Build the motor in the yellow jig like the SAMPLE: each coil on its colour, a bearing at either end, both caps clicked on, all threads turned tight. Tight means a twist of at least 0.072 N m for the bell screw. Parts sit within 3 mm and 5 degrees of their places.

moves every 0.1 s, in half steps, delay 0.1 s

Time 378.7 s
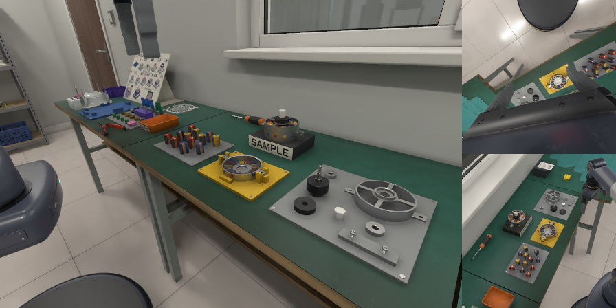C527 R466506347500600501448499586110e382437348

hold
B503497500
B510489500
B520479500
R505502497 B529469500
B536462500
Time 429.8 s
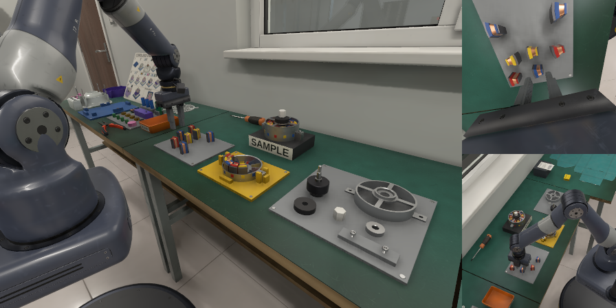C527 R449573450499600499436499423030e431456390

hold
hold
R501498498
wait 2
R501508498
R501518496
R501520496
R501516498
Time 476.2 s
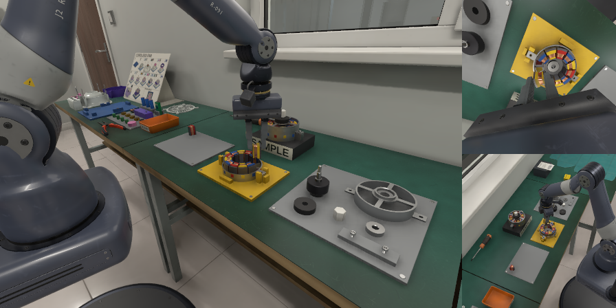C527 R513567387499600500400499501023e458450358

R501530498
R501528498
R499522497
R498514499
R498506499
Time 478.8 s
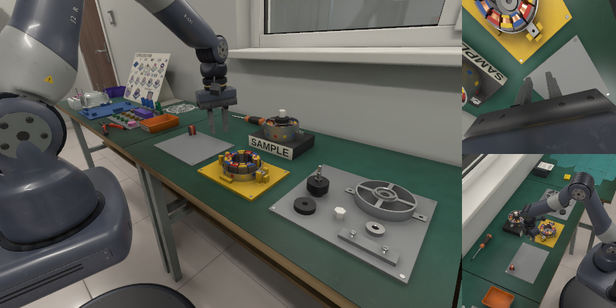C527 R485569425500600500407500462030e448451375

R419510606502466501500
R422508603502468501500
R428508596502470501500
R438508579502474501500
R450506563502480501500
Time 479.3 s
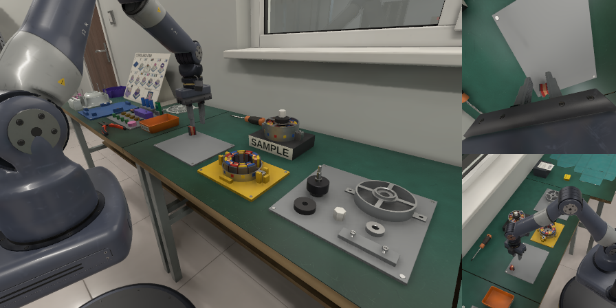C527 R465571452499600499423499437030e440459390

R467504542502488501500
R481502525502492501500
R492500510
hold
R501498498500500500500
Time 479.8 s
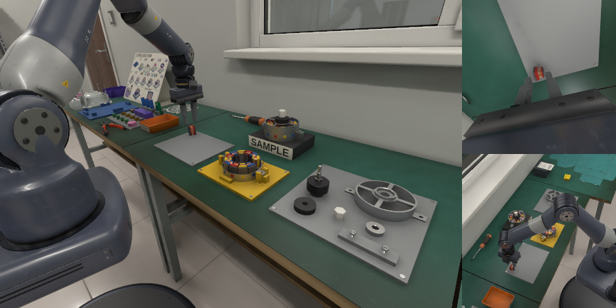C527 R459573461499600500429499430030e436463397

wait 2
R499506497
R499514497
R501516498
R501512498
R501506498
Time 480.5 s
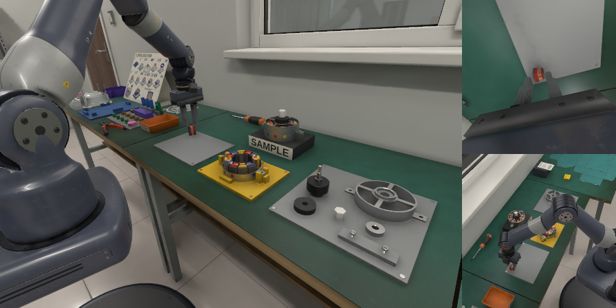C527 R459575461499600500429499430030e437464398

R499502497
hold
R501500498500500500470
hold
hold
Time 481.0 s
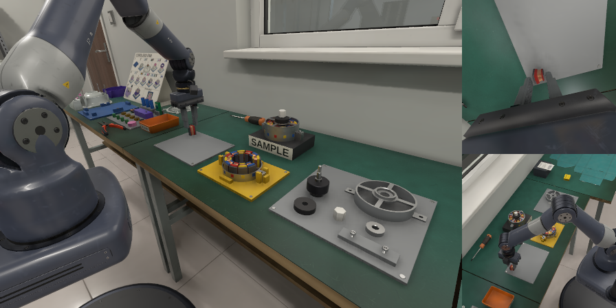C527 R459576461499600500429499430024e437465398

R499498497
hold
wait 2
R501488498
R501478496
R506462489500504500500
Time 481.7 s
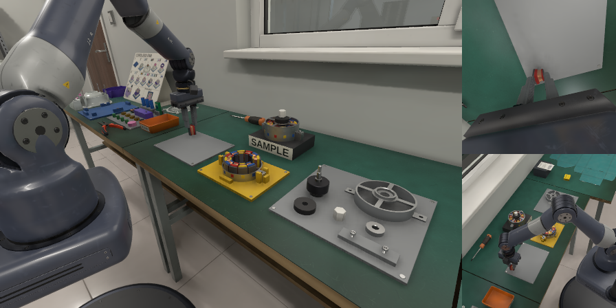C527 R459575461499600500429499430023e437464397

R513448479500510500500
R528442461500520500500
R540444442500528500500
R554452419500538500500
R566462404500546500500
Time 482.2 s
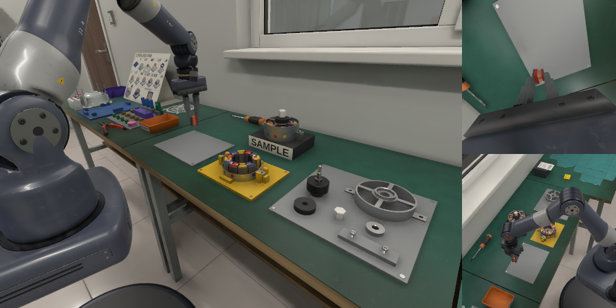C527 R466562451499600500418499443023e438454385

R573478394500552500500
R577494389498554499500
R578504387498554499500
R578508387498554499500
R580510385498556499500
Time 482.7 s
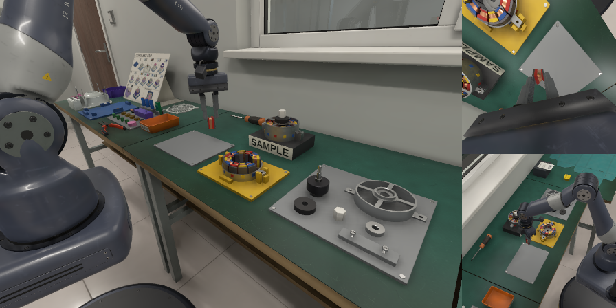C527 R483559425499600500401499484023e443448371

R580512385498554499500
R576514390501552498500
R569514399501550498500
R561512411498542499500
R548512432498532499500
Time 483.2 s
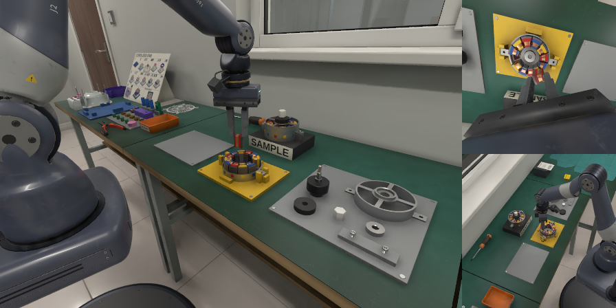C527 R504562395499600501406499533023e451447360

R532508454498522499500
R517504474500514500500
R509502486
R504500495
hold
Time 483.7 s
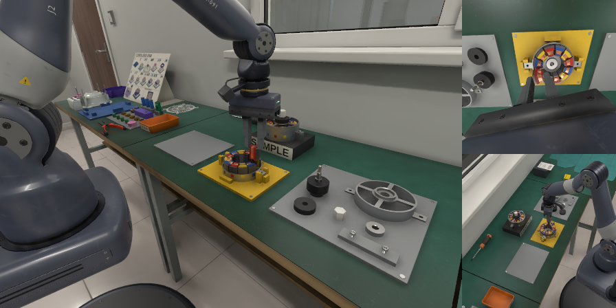C527 R511564384499600500414499551023e456448356

hold
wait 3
R497500501
hold
hold
hold
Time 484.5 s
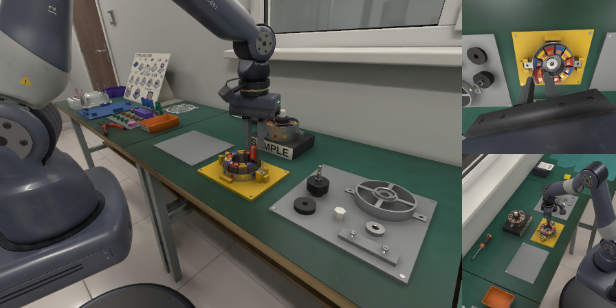C527 R511564384499600500414499550023e456448356

R501504498
R501512498498500499500
R501522498
R499526497
R499526497
R499524497
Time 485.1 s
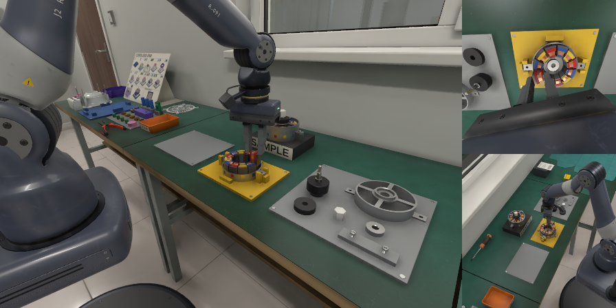C527 R511570384499600499414500550023e459450358

R498520499
R500512500
hold
hold
hold
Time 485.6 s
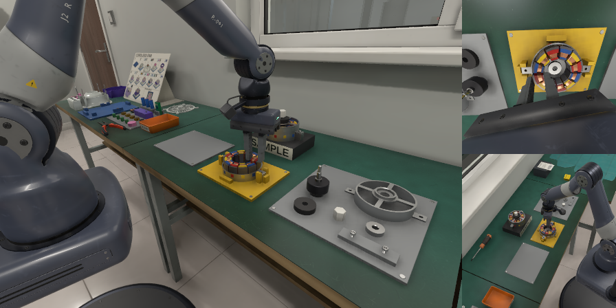C527 R511573384499600499414500550023e461452359

R499500497500500500510
R499500497500500500507
hold
hold
R501494498
R506484496
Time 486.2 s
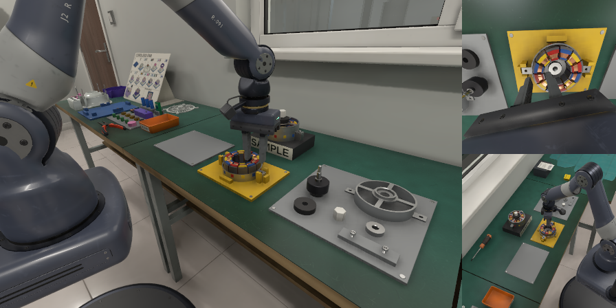C527 R511574384499600499414500550030e461451359

R522472484500496500500
R547460467502492501500
R571452450502490501492
R586454438500488500500
R591466435500486500500
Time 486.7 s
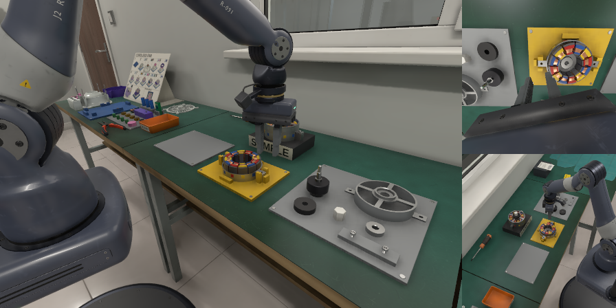C527 R523564376499600500411499545022e464451352

R595484435500486500500
R579506446501488498500
R557520460501492498500
R531520477
R512510489498498499500
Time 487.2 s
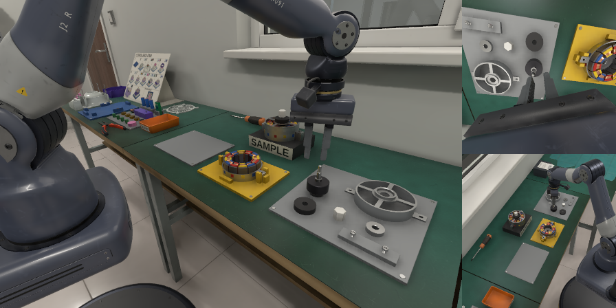C527 R543563362499600501407499536022e474458348

hold
R497498501
hold
hold
R500510500
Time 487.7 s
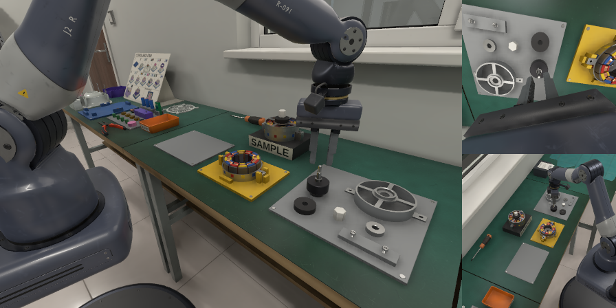C527 R544565361499600500406499535022e475459348

R500520500
R500528500
R498530499
R498526499
R498520499
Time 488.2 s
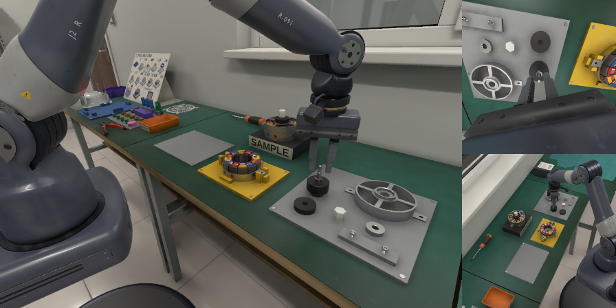C527 R544570361499600500406499535022e478461348

R498512499
R498506499
R498502499
hold
hold
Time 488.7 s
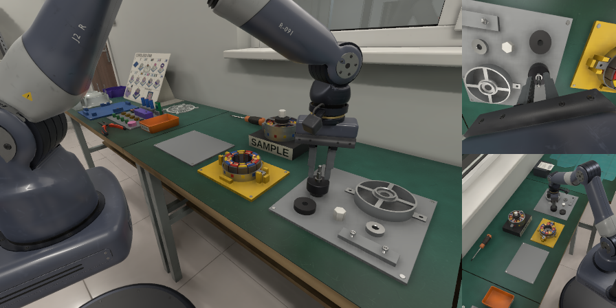C527 R544574361499600500406499535022e479463348

R501498498503500499478
hold
R498498499500500500500
hold
hold
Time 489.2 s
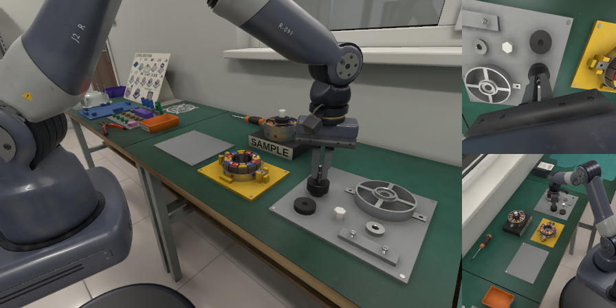C527 R544574361499600501406499535009e479463348

hold
R498486499
R496472501
R482454511
R461440523
R434436541
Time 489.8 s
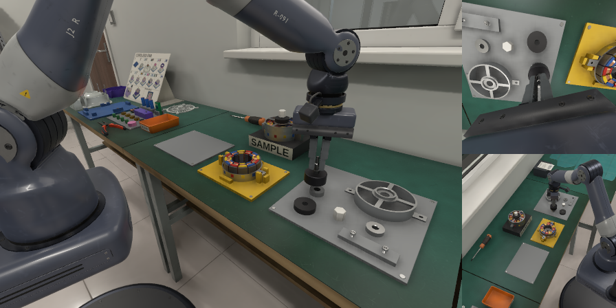C527 R542567363499600501406499535009e476460348

R411442559
R395460568
R391482569
R396504567
R401516562
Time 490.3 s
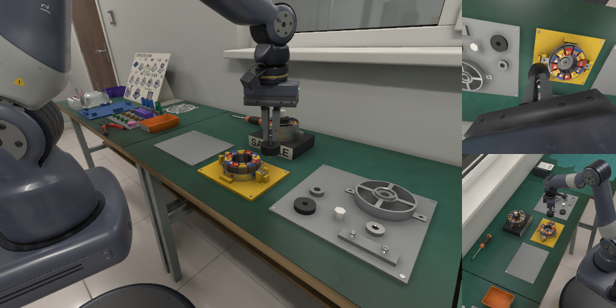C527 R514558382500600500406500535009e454446353

R428520546
R452518530
R479510514
hold
R499498497
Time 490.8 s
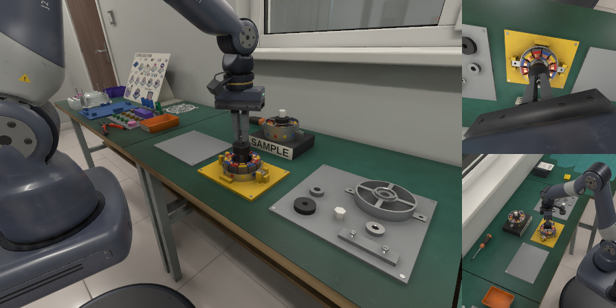C527 R503561389499600500406499535009e450445356

hold
hold
R501506498501500498500
R501514498
R500524500
